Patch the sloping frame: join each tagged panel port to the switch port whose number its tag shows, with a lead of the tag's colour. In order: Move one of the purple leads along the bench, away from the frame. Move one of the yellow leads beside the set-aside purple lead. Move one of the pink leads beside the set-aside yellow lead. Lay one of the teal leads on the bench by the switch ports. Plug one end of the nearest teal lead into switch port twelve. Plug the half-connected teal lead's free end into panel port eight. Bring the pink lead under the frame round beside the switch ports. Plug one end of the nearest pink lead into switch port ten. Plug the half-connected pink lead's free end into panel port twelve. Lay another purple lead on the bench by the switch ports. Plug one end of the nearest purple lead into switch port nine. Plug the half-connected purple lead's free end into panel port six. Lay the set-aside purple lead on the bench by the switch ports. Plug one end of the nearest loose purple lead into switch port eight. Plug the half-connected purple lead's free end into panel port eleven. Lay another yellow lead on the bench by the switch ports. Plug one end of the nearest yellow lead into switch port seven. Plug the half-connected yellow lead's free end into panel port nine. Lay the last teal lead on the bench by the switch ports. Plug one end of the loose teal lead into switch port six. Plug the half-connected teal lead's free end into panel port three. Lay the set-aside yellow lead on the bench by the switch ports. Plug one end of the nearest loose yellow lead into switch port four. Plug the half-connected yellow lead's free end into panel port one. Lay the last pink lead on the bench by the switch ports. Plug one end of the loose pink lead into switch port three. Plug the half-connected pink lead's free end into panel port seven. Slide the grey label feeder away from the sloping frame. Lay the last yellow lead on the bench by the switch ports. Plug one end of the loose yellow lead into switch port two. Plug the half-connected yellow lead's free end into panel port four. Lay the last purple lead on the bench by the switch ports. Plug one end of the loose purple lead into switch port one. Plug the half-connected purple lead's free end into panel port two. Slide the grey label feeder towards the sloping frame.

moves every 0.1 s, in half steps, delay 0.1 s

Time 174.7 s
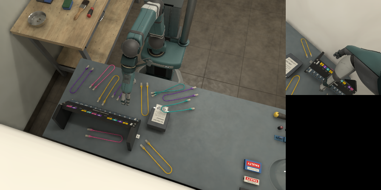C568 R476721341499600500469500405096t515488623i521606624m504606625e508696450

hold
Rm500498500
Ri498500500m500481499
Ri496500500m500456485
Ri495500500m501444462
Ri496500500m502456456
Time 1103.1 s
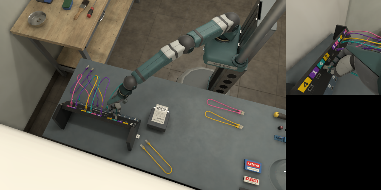C568 R448777331504581441403517517002t515534625i516556626m506545563e547721409

Ri502485494
hold
hold
hold
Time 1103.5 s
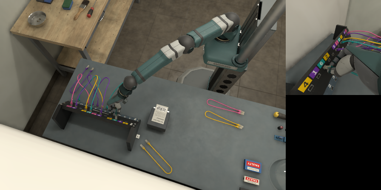C568 R448777331504581441403517517002t515535624i516556625m506545563e547721409

hold
hold
hold
R501502497496500502500
R504502498495502504500
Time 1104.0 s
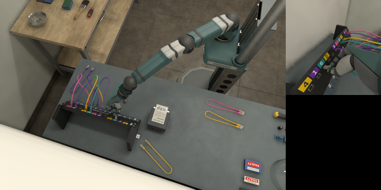C568 R448777331504581441403517517002t514535624i516556625m506545563e547721409

R504502498494502505500
R504502498493504503500
R504502498491504504500
R505502496492502506500
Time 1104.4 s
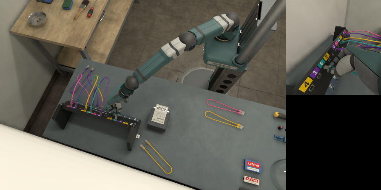C568 R448777331501578438403515518001t514535624i516557625m506545563e548715409

R505502496494502505500
R505502497493502503500
hold
R503502496498500501500
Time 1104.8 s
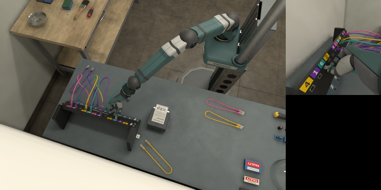C568 R449777331496574433403513520001t515535624i516557625m506545563e549711410

hold
hold
R503500496498500501500
R505500496495502503500
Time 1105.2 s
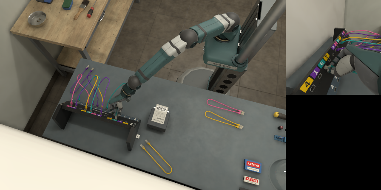C568 R448777331496574433403513520001t515535624i516557625m506545563e550710410

R506502493493502503500t503516495
R506500493494502505500
R506500493494502505500
R506500493493502503500
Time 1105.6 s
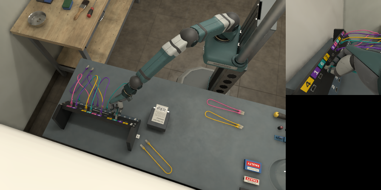C568 R449777331493571430403511521001t515535624i516557625m506545563e550709410

R504500494493502503500
R504500494495500504500
R504500494497500504500
R504500494498500501500
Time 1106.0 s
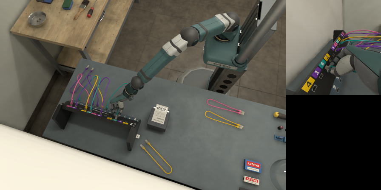C568 R449777330490568427403509522001t516535624i516557625m506545563e551707410

hold
hold
R502500495t500508498i501491498
R501500497t500499500i500499500
Rt500498500i500502500
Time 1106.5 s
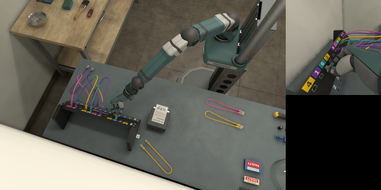C568 R449777330490567427403509522002t516535625i516557626m506545563e551707410

Rt500496500i499504500
R502500499498500501500t500496499i499505499m500500502
R503498505t500497500i500505499m500498507
R504498509499500503500m500499505
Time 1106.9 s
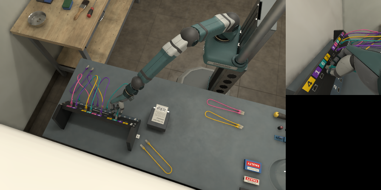C568 R449777330490567427403509522007t515531625i515561626m506545563e551707410

R502496510i500501500m500499507
R502500510499500503500m500501505
R502500510499500503500m500501506
R503500507m500500505
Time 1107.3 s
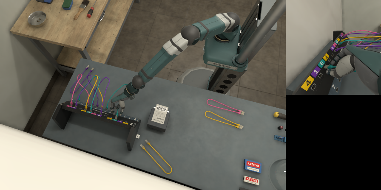C568 R450777332488566426403507522010t515530625i515564625m506544570e551705411

R503498505501500502500m500500505
Rm500500504
hold
Rm499500502
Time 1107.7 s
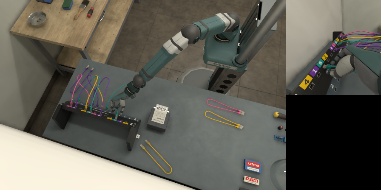C568 R450776333488566426403506522009t515530625i515564625m506544576e551703412

Rt500506500i500496500m500500499
Rm500500498
Rt500506500i500496500
R500500500t500506500i501495500m500500499
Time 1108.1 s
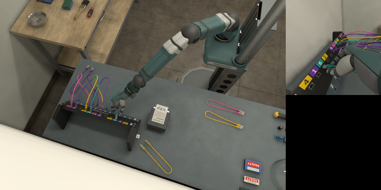C568 R450777333488566426403506522004t515533625i515561625m506544576e551703412

Rt500505500i500501500
Rt500505500i500501500
Rt500502499i500497499
Rt500506497i501492498m500500498
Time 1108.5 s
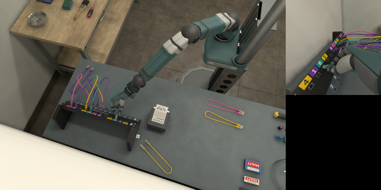C568 R450777333488566426403506522000t515538625i516561626m506544575e551703412

Rt500507497i501490498m500500497
Rm500500497
Rm500500497
Rm500500497
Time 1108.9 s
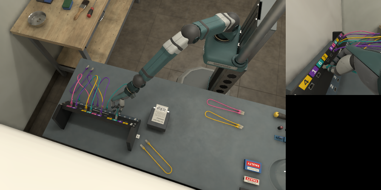C568 R450776333488566426403506522000t515539624i516558626m506544572e551703412

R501500497t500504499i501495498m500500497
R502496495m500500497
R501494493m500500497
R502494490t500506498i501494498
